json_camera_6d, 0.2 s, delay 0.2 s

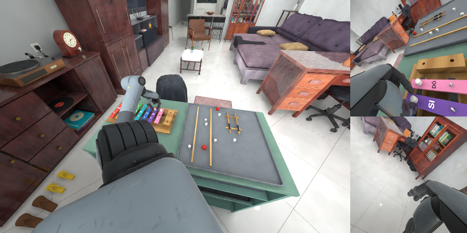R 488 428 -118, 0 70 72, 88 -34 33, 96, tips 17 -13 122, 29 106 123, 6 107 125, -18 107 121. L -134 -62 771, 0 70 72, -88 34 -33, 8, tips 17 -29 123, 25 -64 125, 6 -44 74, -13 -41 66. Base. Head 62 46. Camera 577, 0 -70 -72
{"right": {"position": [0.488, 0.428, -0.118], "rotation": [-0.469, -0.635, 0.614, 0.883, -0.337, 0.326], "gripper": 0.096, "thumb": [0.017, -0.013, 0.122], "index": [0.029, 0.106, 0.123], "middle": [0.006, 0.107, 0.125], "ring": [-0.018, 0.107, 0.121]}, "left": {"position": [-0.134, -0.062, 0.771], "rotation": [0.472, 0.629, -0.617, -0.882, 0.339, -0.328], "gripper": 0.008, "thumb": [0.017, -0.029, 0.123], "index": [0.025, -0.064, 0.125], "middle": [0.006, -0.044, 0.074], "ring": [-0.013, -0.041, 0.066]}, "base": [0.000, 0.000, 0.000], "head": [1.082, 0.802]}

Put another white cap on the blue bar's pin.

{"right": {"position": [0.488, 0.428, -0.118], "rotation": [-0.470, -0.635, 0.613, 0.883, -0.338, 0.326], "gripper": 0.096, "thumb": [0.017, -0.013, 0.122], "index": [0.029, 0.106, 0.124], "middle": [0.006, 0.107, 0.125], "ring": [-0.018, 0.107, 0.121]}, "left": {"position": [-0.134, -0.078, 0.755], "rotation": [0.472, 0.629, -0.617, -0.882, 0.339, -0.328], "gripper": 0.009, "thumb": [0.017, -0.029, 0.123], "index": [0.025, -0.064, 0.125], "middle": [0.006, -0.044, 0.074], "ring": [-0.013, -0.040, 0.066]}, "base": [0.000, 0.000, 0.000], "head": [1.081, 0.802]}
